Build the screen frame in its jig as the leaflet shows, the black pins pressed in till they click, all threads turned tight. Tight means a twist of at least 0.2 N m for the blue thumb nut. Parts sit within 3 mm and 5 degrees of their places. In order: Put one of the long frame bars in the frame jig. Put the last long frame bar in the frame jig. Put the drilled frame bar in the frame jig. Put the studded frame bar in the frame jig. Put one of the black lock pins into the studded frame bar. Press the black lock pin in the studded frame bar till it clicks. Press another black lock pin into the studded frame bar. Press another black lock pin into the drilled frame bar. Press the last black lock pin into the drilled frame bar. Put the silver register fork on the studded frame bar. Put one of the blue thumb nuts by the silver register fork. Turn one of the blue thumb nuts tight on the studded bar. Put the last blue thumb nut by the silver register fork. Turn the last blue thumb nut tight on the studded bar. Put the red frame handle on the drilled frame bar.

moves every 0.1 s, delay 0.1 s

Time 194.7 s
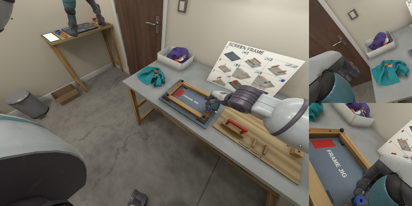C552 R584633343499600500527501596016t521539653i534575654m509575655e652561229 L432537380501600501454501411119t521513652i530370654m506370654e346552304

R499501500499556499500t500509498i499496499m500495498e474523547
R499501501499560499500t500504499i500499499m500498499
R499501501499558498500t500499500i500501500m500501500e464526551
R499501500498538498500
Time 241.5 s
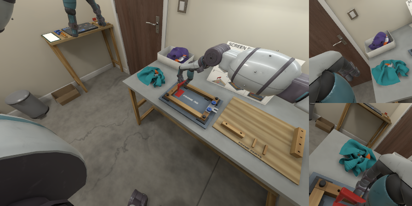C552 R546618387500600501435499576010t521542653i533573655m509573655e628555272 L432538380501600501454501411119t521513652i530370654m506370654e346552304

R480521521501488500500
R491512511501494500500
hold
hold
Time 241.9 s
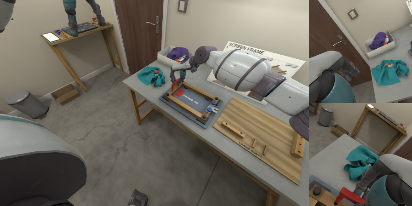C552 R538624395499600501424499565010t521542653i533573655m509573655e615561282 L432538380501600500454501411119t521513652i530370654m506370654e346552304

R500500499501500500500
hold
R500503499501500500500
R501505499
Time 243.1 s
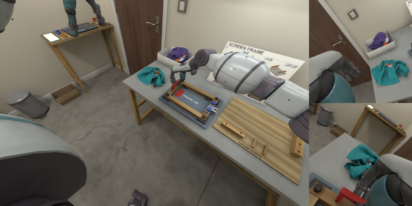C552 R539627394499600503424497565010t521542653i533573655m509573655e616563281 L432538380501600501454501411119t521513652i530370654m506370654e346553304

hold
hold
R500500500
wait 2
R500502500
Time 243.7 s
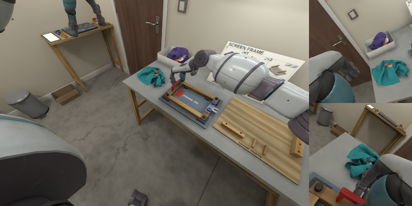C552 R539628394499600503424497565010t521542653i533573655m509573655e616564281 L432538380501600501454501411119t521513652i530370654m506370654e346553304

R500505500
R500507500
R500506500
hold
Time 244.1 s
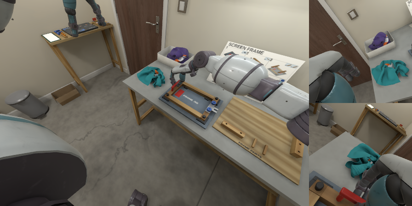C552 R539629394499600503424497565010t521542653i533573655m509573655e615565281 L432538380501600501454501411119t521513652i530370654m506370654e346553304

hold
Rt501518494i499491497m499491496
R500500500t500506498i500497499m500497499
Rt500499500i500501500m500501500
hold
Ri499501500m500501500
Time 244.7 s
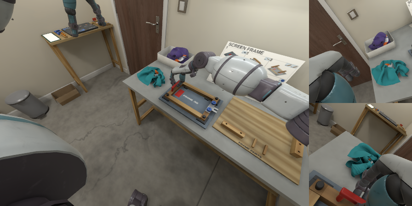C552 R539630394499600503424497565012t521541653i534573655m509573655e615565281 L432538380501600501454501411119t521513652i530370654m506370654e346553304

R500500500t500499500i500501500m500501500
Rt500497500i500503500m500503500
R500498500t500493499i500507499m500507499
R500491500t500491500i500509500m500510500e502492501
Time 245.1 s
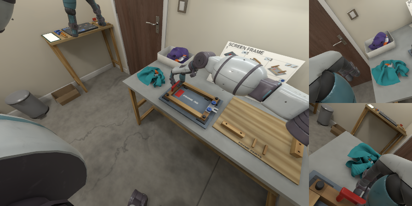C552 R539630394499600503424497565016t521539654i533576655m509576655e615565281 L432538380501600501454501411119t521513652i530370654m506370654e346553304

R500481500t500501500i500501500m500501500
R500472497t500501500i500501500m500501500
R500467492t500498500i500502500m500502500
R500459486t500492500i500507500m500507500e514477493
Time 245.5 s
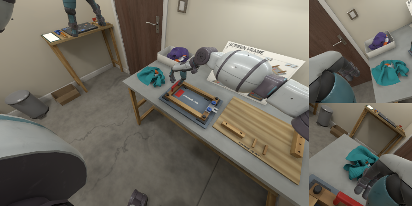C552 R539623394499600503424497565025t521535653i533581655m509581655e617561281 L432538380501600501454501411119t521513652i530370654m506370654e346553304

R500455480t500489500i500510500m500510500e517473490
R501455474t500491500i500509500m500509500
R500457472
R501463474
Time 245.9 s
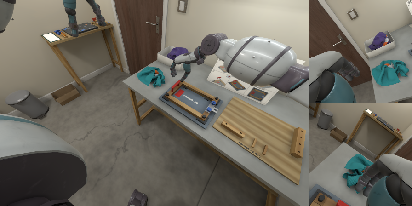C552 R539605386499600504424497565045t521525653i533590655m509591655e624551277 L432538380501600501454501411119t521513652i530370654m506370654e346553304

R500472478e513484488
R500485487
R500495496
hold
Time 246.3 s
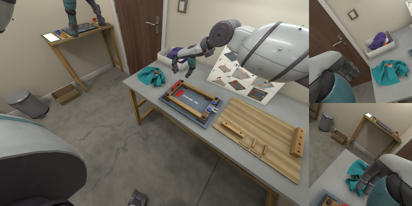C552 R539593377499600504424497565049t521523653i533593655m509593655e629545272 L432538380501600501454501411119t521513652i530370654m506370654e346553304

hold
hold
hold
hold
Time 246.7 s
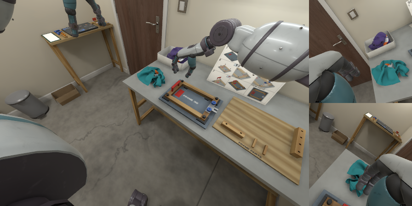C552 R539593377499600503424497565049t521523653i533593655m509593655e629545272 L432538380501600500454501411119t521513652i530370654m506370654e346553304

hold
hold
hold
hold
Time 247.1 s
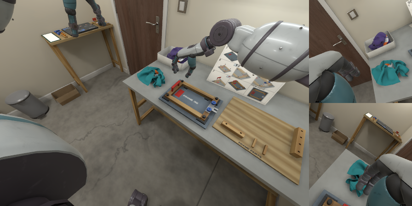C552 R539593377499600503424497565049t521523653i533593655m509593655e629545272 L432538380501600501454501411119t521513652i530370654m506370654e346553304

hold
hold
hold
hold
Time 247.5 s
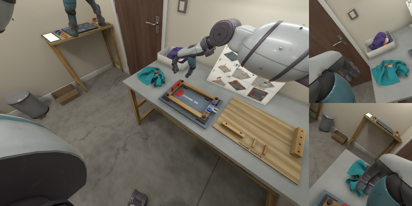C552 R539593377499600503424497565049t521523653i533593655m509593655e629545272 L432538380501600501454501411119t521513652i530370654m506370654e346553304

done
